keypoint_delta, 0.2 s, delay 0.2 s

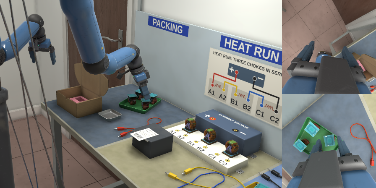R 52 638 1577, 34 94 8, 24 -1 -97, 54. L -471 545 1746, 5 94 34, 99 0 -13, 94. Base. Camera 719, 2 37 93, 100 -5 0

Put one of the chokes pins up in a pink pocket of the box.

R501524500500500499500500499 L500500500 B500500500
